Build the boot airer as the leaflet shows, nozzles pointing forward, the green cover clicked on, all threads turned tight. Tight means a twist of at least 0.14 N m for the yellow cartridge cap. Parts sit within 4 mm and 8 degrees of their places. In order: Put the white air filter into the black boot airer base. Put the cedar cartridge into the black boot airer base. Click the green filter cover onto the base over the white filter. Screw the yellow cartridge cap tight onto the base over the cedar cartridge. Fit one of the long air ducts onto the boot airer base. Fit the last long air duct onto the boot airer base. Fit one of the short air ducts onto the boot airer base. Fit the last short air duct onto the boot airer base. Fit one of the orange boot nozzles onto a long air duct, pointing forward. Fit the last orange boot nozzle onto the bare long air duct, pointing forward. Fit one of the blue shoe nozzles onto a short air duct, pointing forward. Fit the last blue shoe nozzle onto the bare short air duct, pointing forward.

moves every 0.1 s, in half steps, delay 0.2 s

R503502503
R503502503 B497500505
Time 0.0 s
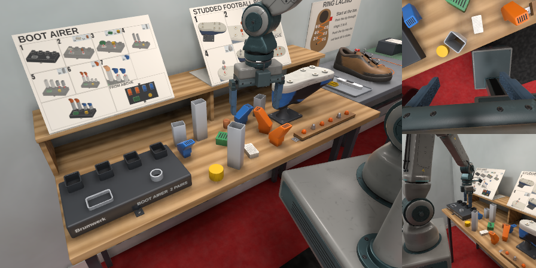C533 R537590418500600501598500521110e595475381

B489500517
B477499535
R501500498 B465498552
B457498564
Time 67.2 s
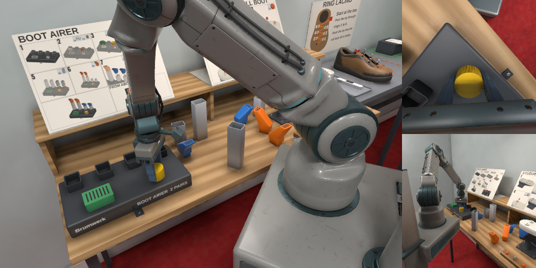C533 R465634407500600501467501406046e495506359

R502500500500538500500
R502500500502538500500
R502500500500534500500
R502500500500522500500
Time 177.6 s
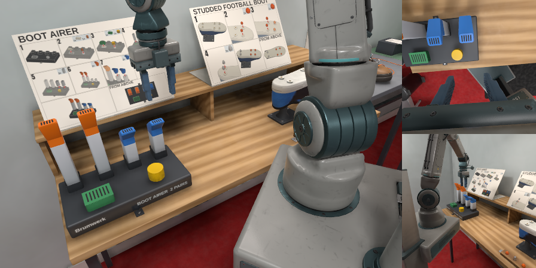C533 R476574413500600499587500550053e555476388

hold
hold
hold
hold
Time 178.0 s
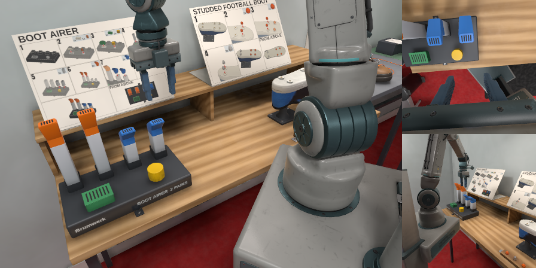C533 R476574413500600499586500550053e555476388

done
